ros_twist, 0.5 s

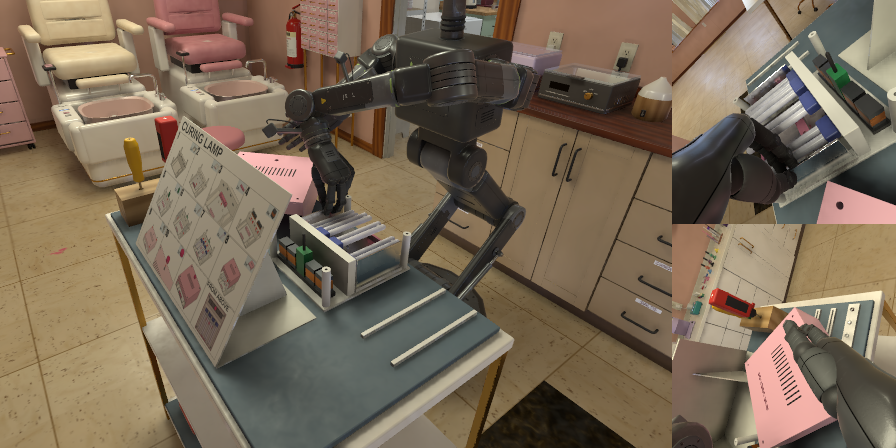R 479 -36 199, 84 51 -17, 37 -78 -50, 29, tips 55 104 74, 27 143 97, 5 153 102, -18 145 98, -40 123 85. L 552 157 92, 0 0 -100, 1 -100 0, 0, tips 15 -40 124, 23 -54 126, 6 -54 125, -10 -42 56, -22 -42 51. Base. Camera 1056 844 577, -52 -67 -53, -80 60 2

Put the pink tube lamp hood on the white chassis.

right_twist: {linear: {x: 0.000, y: 0.000, z: 0.000}, angular: {x: 0.00, y: 0.00, z: 0.00}}
right_gripper: {position: 0.029}
right_thumb: {thumb_x: 0.000, thumb_y: 0.000, thumb_z: 0.000}
right_index: {index_x: 0.000, index_y: 0.000, index_z: 0.000}
right_middle: {middle_x: 0.000, middle_y: 0.000, middle_z: 0.000}
right_ring: {ring_x: 0.000, ring_y: 0.000, ring_z: 0.000}
right_little: {little_x: 0.000, little_y: 0.000, little_z: 0.000}
left_twist: {linear: {x: 0.000, y: 0.000, z: 0.000}, angular: {x: 0.00, y: 0.00, z: 0.00}}
left_gripper: {position: 0.008}
left_thumb: {thumb_x: -0.001, thumb_y: 0.019, thumb_z: 0.003}
left_index: {index_x: 0.001, index_y: -0.017, index_z: 0.002}
left_middle: {middle_x: 0.000, middle_y: -0.016, middle_z: 0.002}
left_ring: {ring_x: 0.000, ring_y: 0.000, ring_z: 0.000}
left_little: {little_x: 0.000, little_y: 0.000, little_z: 0.000}
cmd_vel: {linear: {x: 0.000, y: 0.000}, angular: {z: 0.000}}
